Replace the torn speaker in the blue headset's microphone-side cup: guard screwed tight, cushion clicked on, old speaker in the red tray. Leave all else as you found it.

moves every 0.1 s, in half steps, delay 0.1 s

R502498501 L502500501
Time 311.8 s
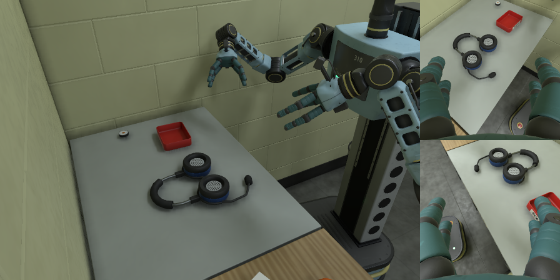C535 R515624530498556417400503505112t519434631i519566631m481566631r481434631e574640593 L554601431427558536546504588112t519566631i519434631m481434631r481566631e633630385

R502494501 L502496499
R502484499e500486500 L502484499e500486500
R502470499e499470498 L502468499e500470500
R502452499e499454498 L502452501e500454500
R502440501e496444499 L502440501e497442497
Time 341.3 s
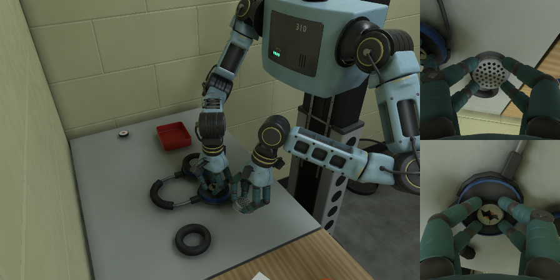C535 R501667431500600500422500563020t519482631i519518631m481519631r481480631e506621507 L522656402471595491555509417028t519522630i519478630m481478630r481523631e609614381

Rm500491497 Li503525490m503525490r503474489
R501498502 Li503525489m503525490r503474489
R501494502 Li503525489m503524490r503474489
R501490502 Li503525490m503524490r503474489
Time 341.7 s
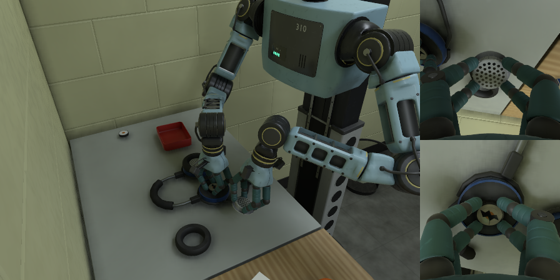C535 R501667431500600500422500563018t519483630i519517630m481518631r481481630e506621507 L522656402471595492555509417028t519522630i519478630m481478630r481523631e609614381

R501482502 Li503525490m503524490r503474489
R501476502e489494499 Li503525490m503525490r503474489
R501470502 Li503525490m503525490r503474489
R496464514499500502500 Li503525490m503524490r503474489
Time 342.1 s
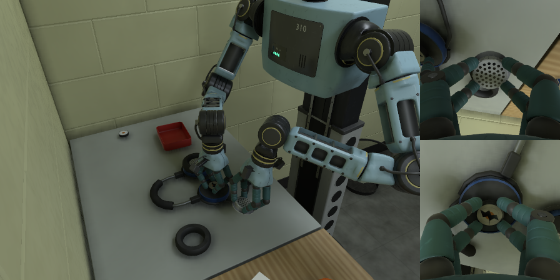C535 R501665431500600500422500563018t519483630i519517630m481518631r481481630e505621507 L522656402471595492555509417028t519522630i519478631m481478630r481523631e609614381

R484456536498500507500 Li503525490m503524490r503474489
R470460567496500514500 Li503525490m503524490r503474489
R456474597497500520500 Li503525490m503524490r503474489
R447488618497500524500 Li503525490m503524490r503474489
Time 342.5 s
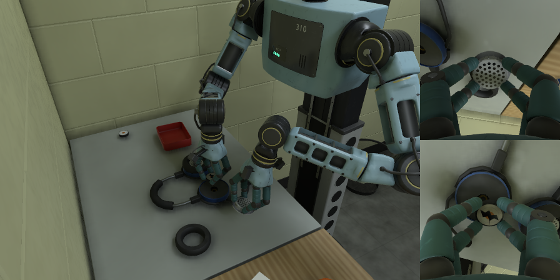C535 R498657437495600498423497563018t519483630i519517630m481518631r481481630e502621515 L522656402471595492555510417028t519522630i519478631m481478630r481523631e609614381

R442498628497500524500e476490630 Li503525490m503524490r503474489
R441500630496500522500e478478638 Li503525490m503524490r503474489
R438500629497500520500e483466641 Li503525490m503524490r503474489
R443500623499500517500e491458632 Li503525490m503524490r503474489
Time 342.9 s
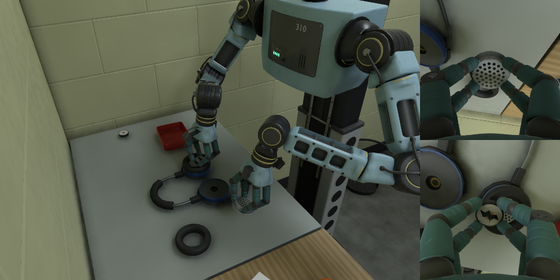C535 R488657458482598495424489563018t519483630i519517630m481518631r481481630e499618538 L522656402471595492555510417028t519522630i519478631m481478630r481523631e609614381

R450500611500500515500e495454618 Li503525490m503524490r503474489
R460500589501500510500 Li503525490m503524490r503474489
R469500565500500508500 Li503525490m503524490r503474489
R481500541 Li503525490m503524490r503474489
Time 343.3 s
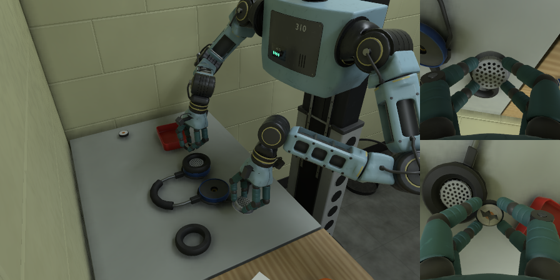C535 R479657476474596494425483563018t519483630i519517630m481518631r481481630e498611556 L522656402471595491555509417028t519522630i519478631m481478630r481523631e609614381

Li503525490m503524490r503474489
R498498509 Li503525490m504524490r503474489
Li504525490m504524490r503474489
Li504525490m504524490r504474489
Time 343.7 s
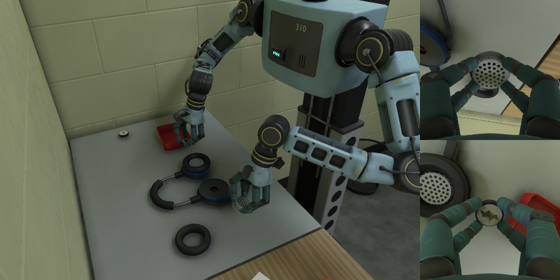C535 R477657480473596494425482563018t519483630i519517630m481518631r481481630e498609559 L522656402471595491555509417028t519522630i519478631m481478630r481523631e609614381

Li504525490m504524491r504474489
Li504525490m504524491r504474489
R502500499e529526493 Li504525490m504524490r504474489
Re560550484 Li504525490m504525490r504474489
Re589570476 Li504525490m504525490r504474489
Re602572465 Li504525490m504525490r504474489
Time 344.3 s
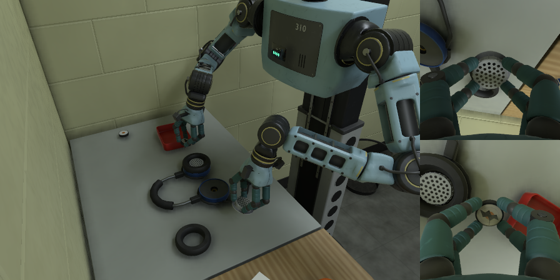C535 R477657479473596494425482563018t519483630i519517630m481518631r481481630e502613558 L522656402471595491555509417028t519522630i519478631m481478631r481523631e609614381

Re609570453 Li504525490m504525490r504474489
Re615562443 Li504525490m504525490r504474489
Re615554432 Li504525490m504525490r504474489
Re615542424 Li504525490m504525490r504474489
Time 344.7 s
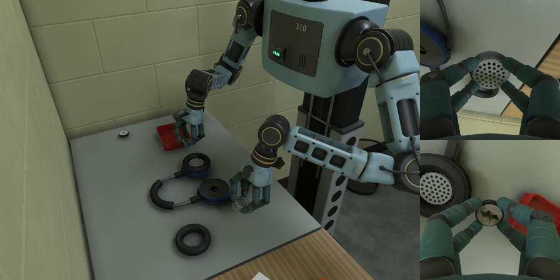C535 R477657479473596494425483563018t519483630i519516630m481518631r481481630e525627548 L522656402471595491555509417028t519522630i519478631m481478631r481523631e609614381

Re586528437 Li504525490m504525490r504474489
Li504525490m504525490r504474489
Li504525490m504525490r504474489
Li504525490m504525490r504474489
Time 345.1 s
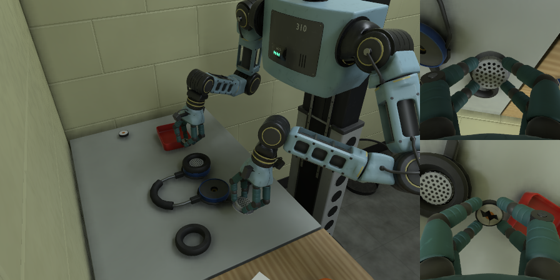C535 R478657480473596494425482564018t519483630i519516630m481518631r481481630e535630540 L522656402471595492555509417028t519522630i519478631m481478631r481523631e609614381

Li504525490m504525490r504474489
Li504525490m504525490r504474489
Li504525490m504525490r504474489
R497498509 Li504525490m504525490r504474489
R490498524 Li504525490m504525490r504474489
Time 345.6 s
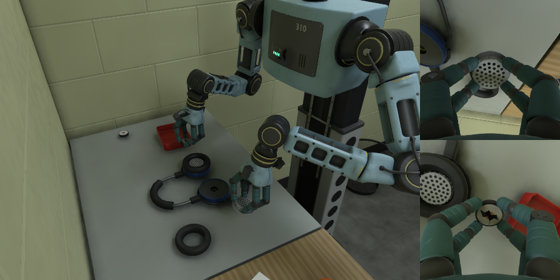C535 R477657480472596495425482564018t519483630i519516630m481518631r481481630e535630541 L522656402471595491555509417028t519522630i519478631m481478631r481523631e609614381

R480500546499500502500 Li504525490m504525490r504474489
R470500567499500504500 Li504525490m504525490r504474489
R458500590499500504500 Li504525490m504525490r504474489
R449498609499500504500 Li504525490m504525490r504474489
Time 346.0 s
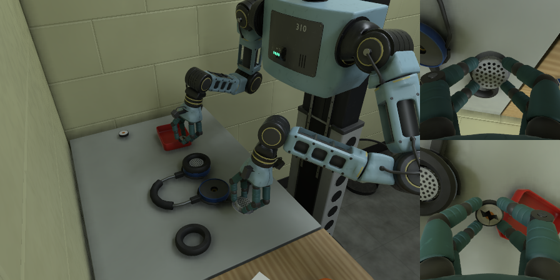C535 R474657487471596494425482564018t519483630i519516630m481518631r481481630e537628547 L522656402471595492555509417028t519522630i519478631m481478631r481523631e609614381

R444502619 Li504525490m504525490r504474489
R444506619 Li504525490m504525490r504474489
R456514592 Li504525490m504525490r504474489
R475522555 Li504525490m504525490r504474489
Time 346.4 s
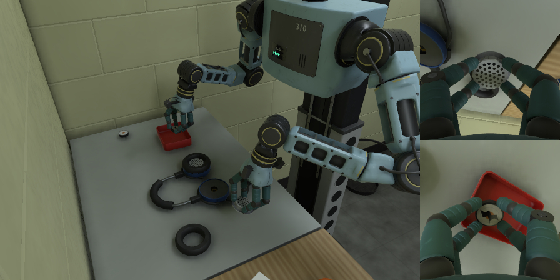C535 R464658507470595493425481564018t519483630i519516630m481518631r481481630e539624557 L522656402471595492555509417028t519522630i519478631m481478631r481523631e609614381

R490520522 Li504525490m504525490r504474489
R500514506 Li504525490m504525490r504474489
Li504525490m504525490r504474489
Li504525490m504525490r504474489
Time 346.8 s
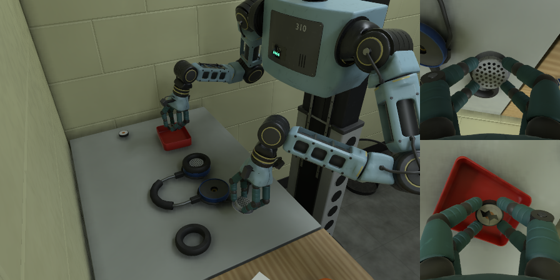C535 R462661511470595494425481564018t519483630i519516630m481518631r481481630e540624558 L522656402471595491555509417028t519522630i519478631m481478631r481523631e609614381

Li504525490m504525490r504474489
Ri501495498m501493498r501508497 Li504525490m504525490r504474489
Li504525490m504525490r504474489
Li504525490m504525490r504474489
R500498500 Li504525490m504525490r504474489
